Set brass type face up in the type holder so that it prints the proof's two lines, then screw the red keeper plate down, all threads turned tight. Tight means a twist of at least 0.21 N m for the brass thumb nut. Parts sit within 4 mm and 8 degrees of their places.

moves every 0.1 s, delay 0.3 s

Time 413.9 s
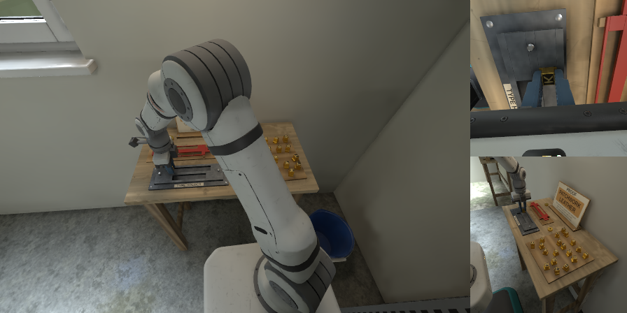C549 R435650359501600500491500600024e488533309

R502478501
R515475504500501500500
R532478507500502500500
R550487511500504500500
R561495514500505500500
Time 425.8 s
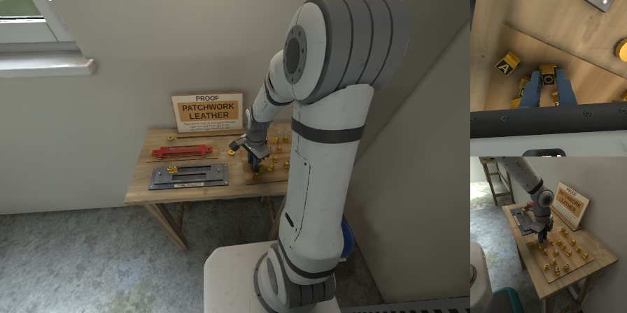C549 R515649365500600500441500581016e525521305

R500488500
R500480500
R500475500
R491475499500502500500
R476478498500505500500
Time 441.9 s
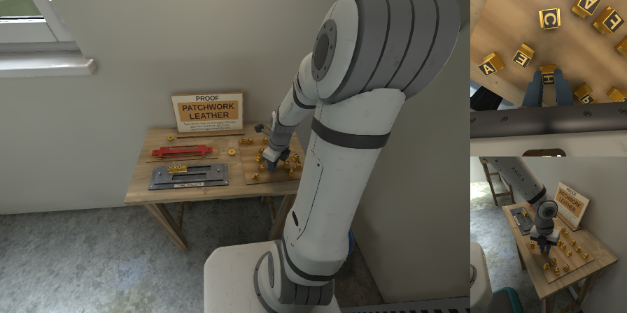C549 R534649361500600500564500577015e532519301

R493475500500497500500
R479478500500494500500
R461484500500489500500
R446492500500485500500
R438498500500482501500
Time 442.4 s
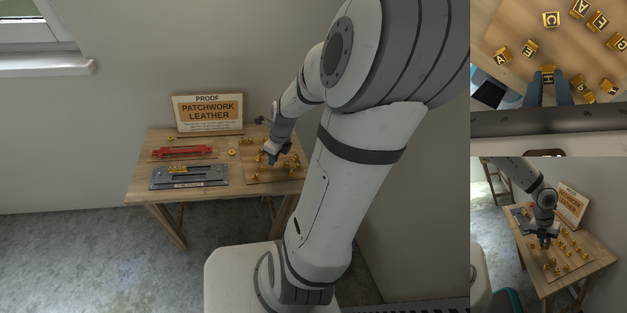C549 R530638361500600500561500579015e531517292

R435501500499482501500
R434501500499482501500
R433501500500481501500
R433501499500481501500
R434501499500481501500
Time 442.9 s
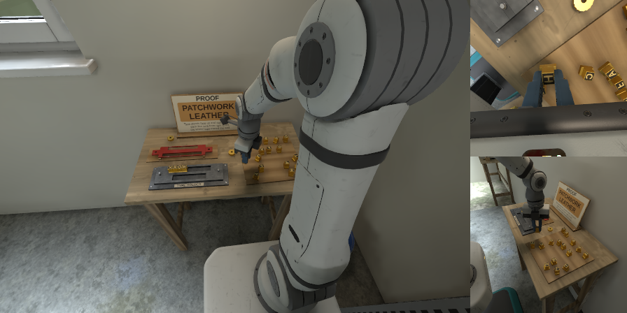C549 R498636361501600500533500594015e523517294

R435501500500482500500
R435501500500482501500
R442505500500484501500
R454512499500487501500
R469518500500492501500
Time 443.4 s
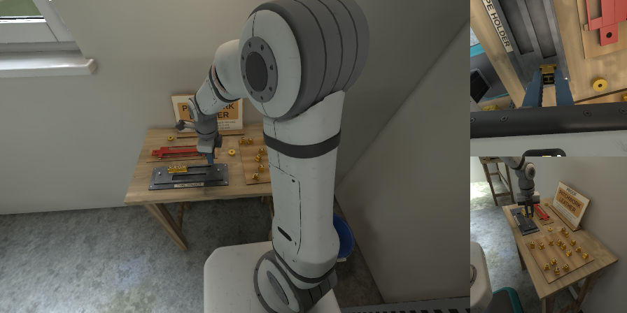C549 R469637361501600500505500600015e510521300

R483522500500496501500
R493518500
R499510500500500500500
R500502500
hold
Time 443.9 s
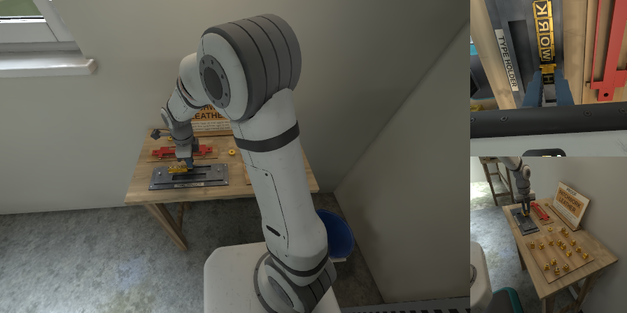C549 R455645360500600500492500600015e500526306

hold
R499501500
R498502500
R498504500
R499506499
R499508499
R498509499
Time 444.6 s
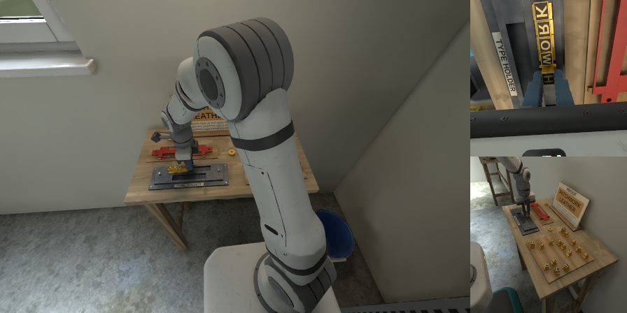C549 R454646360500600500492500600015e499527306

R498506500
hold
hold
R499500500500500500510
R499500500500500500509
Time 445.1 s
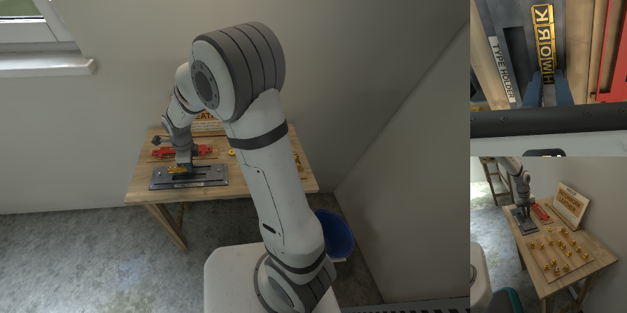C549 R454650360500600500492500600015e498528308

hold
hold
R500494500
R500485500
R505477501500495500500
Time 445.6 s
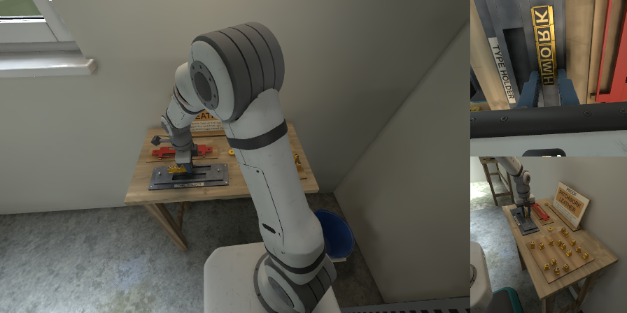C549 R453650360500600500492500600024e498528308

R515475503500485500500
R527481505500474500500
R536490507500465500500
R540498508500459500500
R543501509500456499500
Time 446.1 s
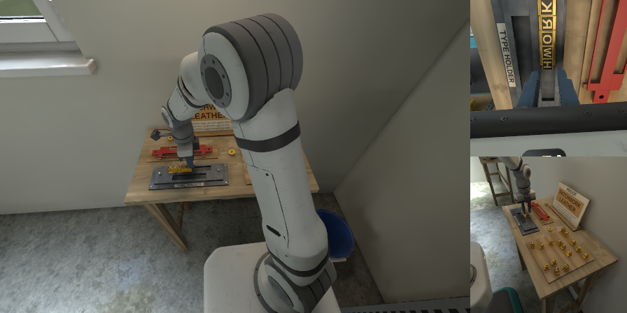C549 R461640362500600500468500595024e504524304

R544501509501455499500
R544501509500455499500
R544501509500455499500
R543501509500455499500
R544501508500455499500
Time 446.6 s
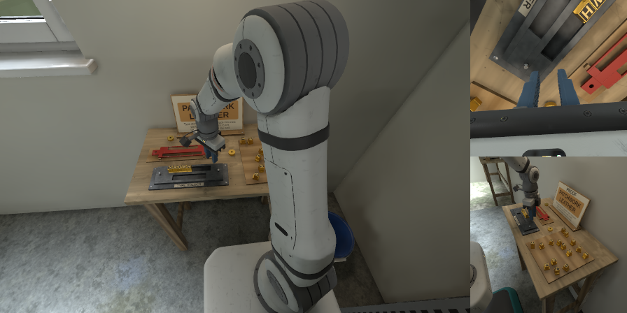C549 R480640366500600500416500554024e513522303

R544501509500455499500
R544501509500455499500
R544501509500455499500
R542501508500457499500
R540501508500459500500
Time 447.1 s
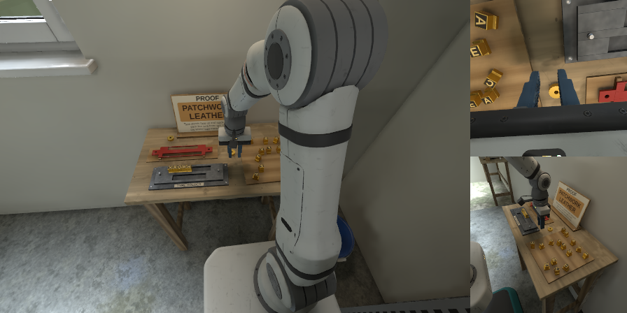C549 R503641370500600500404500473024e521521303

R533503506500465500500
R525506505501474499500
R514507503501485499500
R506504502500493499500
hold
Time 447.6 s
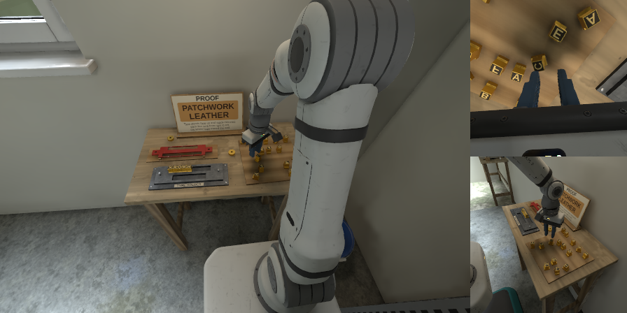C549 R519642374499600500433499426024e527521306

hold
hold
R499505501
R499510502
R499515502
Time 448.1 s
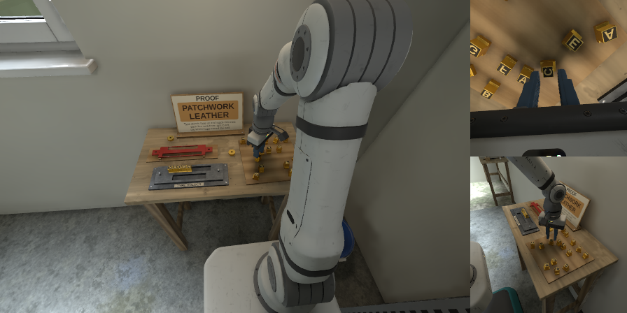C549 R521643374500600500438500422024e527521307

R500515501
R500510500
hold
hold
hold
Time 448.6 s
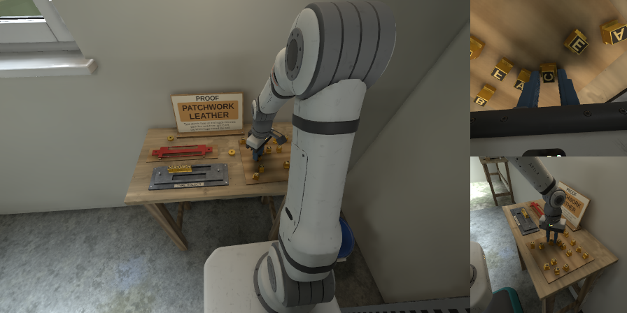C549 R520649375500600500438500422024e527523311

hold
R500500500500500500476
hold
hold
hold
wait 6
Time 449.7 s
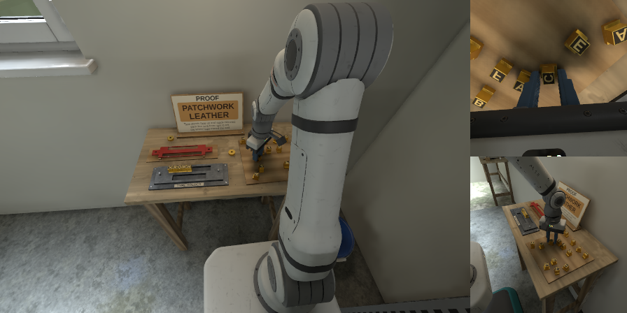C549 R520649375500600500438500422017e527523311

R500495500
R500488500
R500481500
R500477499
R495476498500506500500
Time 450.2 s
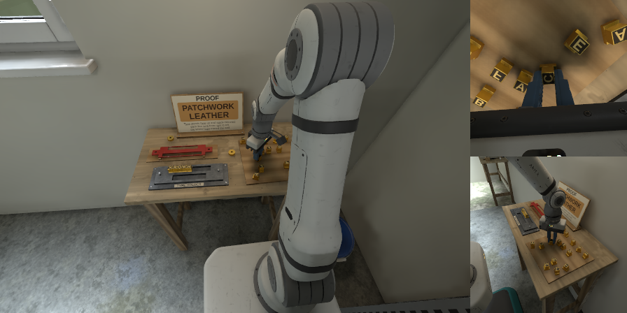C549 R520646375500600500438500422015e527523310

R487477497500515500500
R478483495500525500500
R470491493500533501500
R465498492500539501500
R463500492500542501500
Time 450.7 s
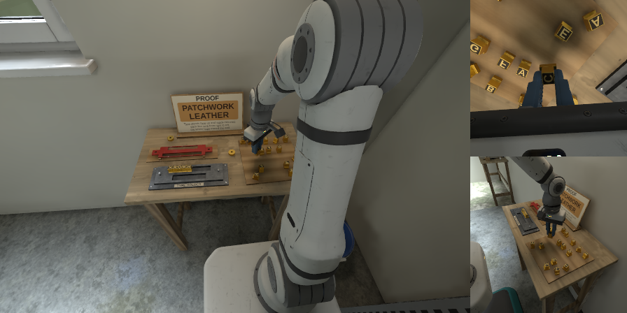C549 R516637374501600500424500435015e526520302

R462501491500543501500
R462500491500544501500
R462500491500544501500
R462500491500544501500
R463500491500544501500
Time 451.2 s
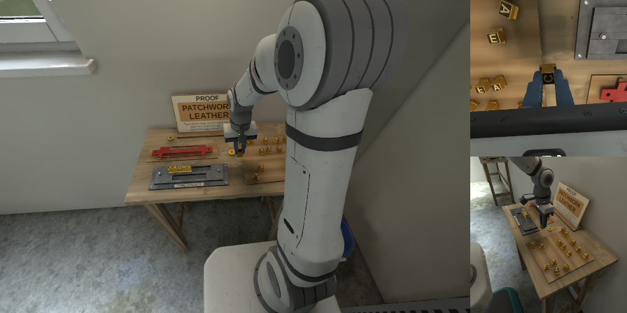C549 R496637369500600500400500507015e521520301

R463500491500544501500
R462500491500544501500
R462500491500543501500
R463500491500542501500
R465500492499541501500
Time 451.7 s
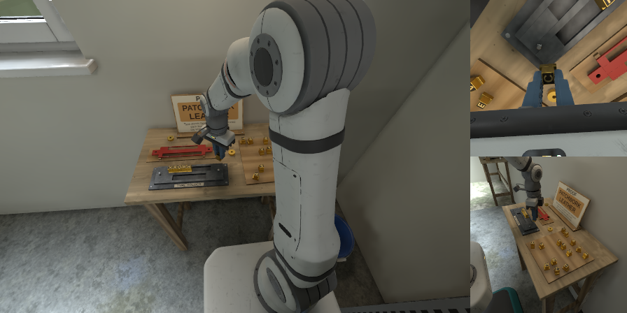C549 R479637365500600500427500568015e514521301

R468504493499537501500
R472512494500530500500
R479518495500521500500
R488522497
R495518499500503501500
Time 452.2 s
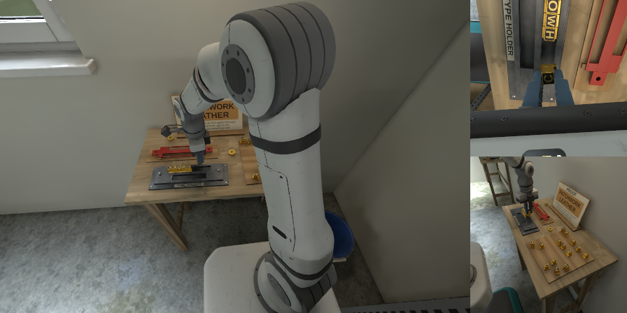C549 R462639361500600500483500599015e506523302

hold
hold
hold
hold
R499501500
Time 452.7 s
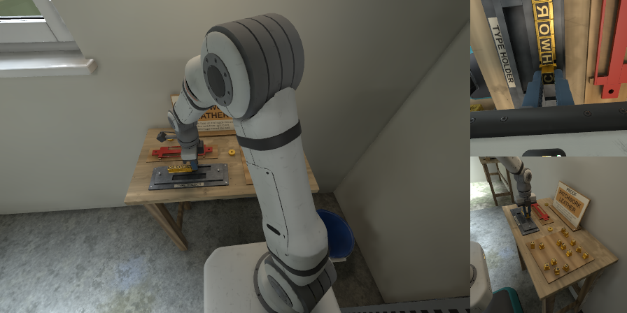C549 R459646360500600500492500600015e502525305

R499503500
R499505501
R499506501
R498507500
R497508499
R498506499
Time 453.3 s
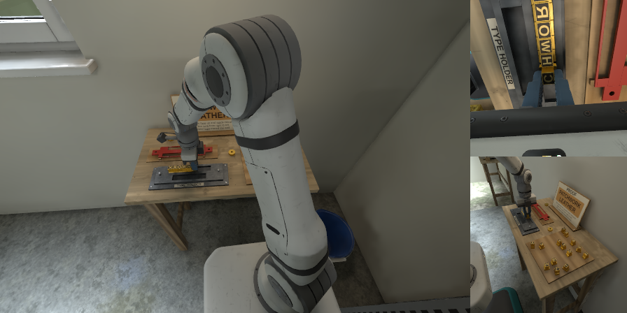C549 R459647361500600500492500600015e501526307

hold
R499500500
hold
hold
R499500500500500500510
R499500500500500500509
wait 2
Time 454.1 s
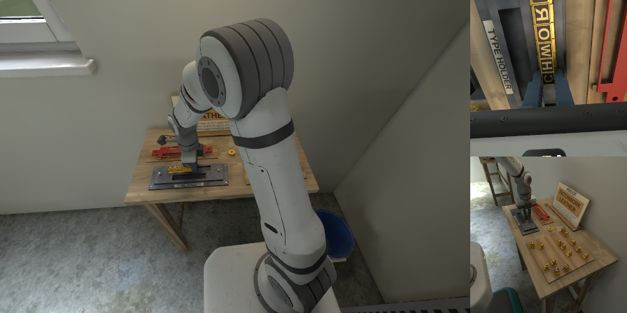C549 R458650360500600500492500600015e500527308

hold
hold
R500494500
R500485500
R507477501500496500500
R521475503500489500500
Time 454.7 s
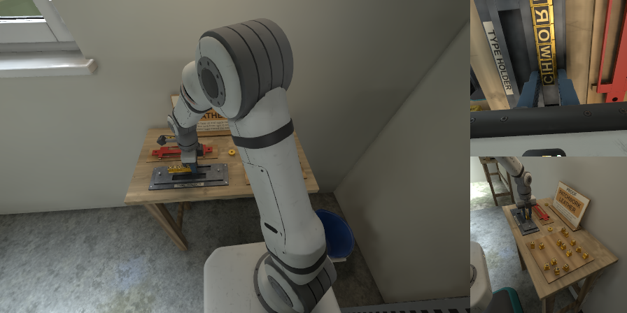C549 R458648360500600500492500600024e500527307

R538481505500480500500
R553491507500472500500
R562498508500467500500
R565501509500465499500
R566501510501464499500
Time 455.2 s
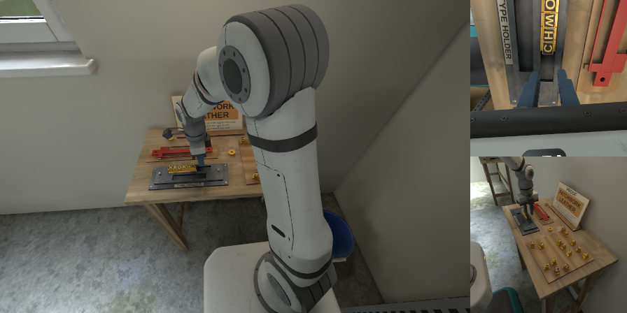C549 R471640362500600500468500595024e510522302

R566501510501464499500
R567501509500464499500
R566501509500464499500
R566501510500464499500
R567501510500464499500
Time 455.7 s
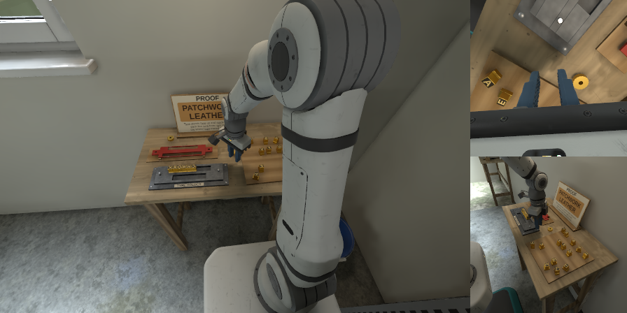C549 R503640367499600500420499560024e522519301

R567502509500464498500
R567502509500464498500
R565501509501465499500
R563501509500466499500
R554503508500471499500
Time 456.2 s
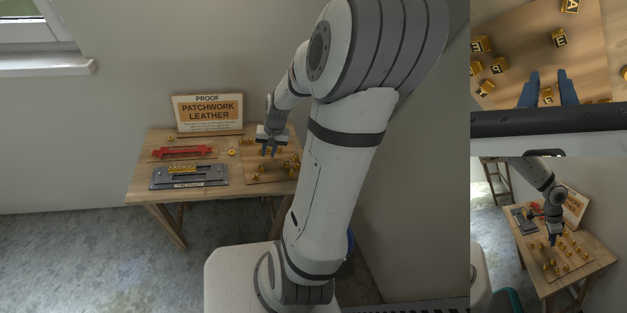C549 R539641372499600500400499496024e533520303

R539507506500479499500
R522507504500488499500
hold
R502501501
hold
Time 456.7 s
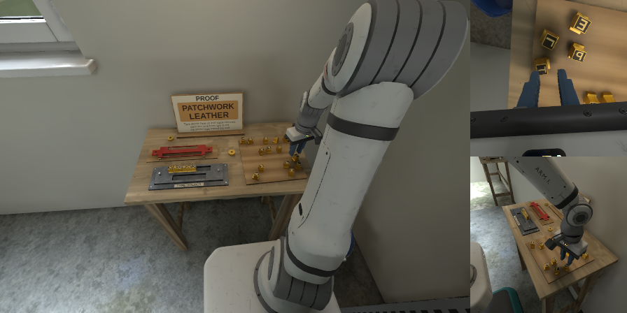C549 R559643375499600500408499460024e541522308

hold
R500506501500499500500
R500511501
R500515501500499500500
R499514500
R499509500
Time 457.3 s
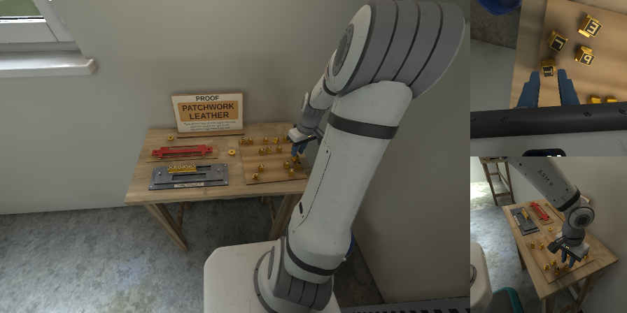C549 R559645375500600500409500458024e542523310

R500504500
hold
hold
R500499500500500500476
hold
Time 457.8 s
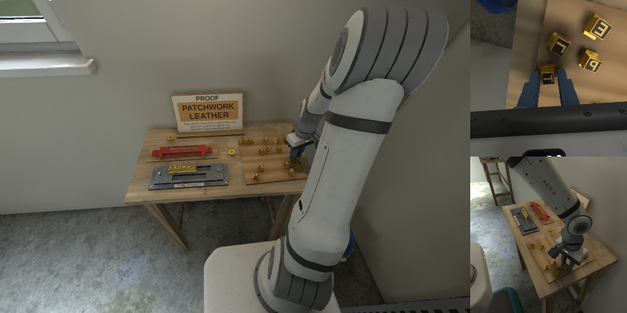C549 R559649375500600500409500458024e543525312

hold
R500500500
hold
hold
R500496500
R500489500
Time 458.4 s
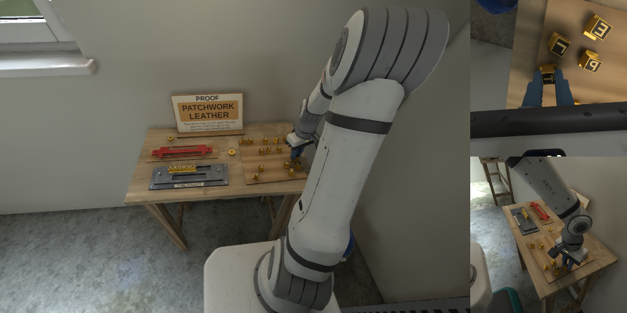C549 R559649375500600500409500458015e543524312

R500480500
R500475500
R492474499500505500500
R477478497500514500500
R459484494500524500500
R444493492500532500500
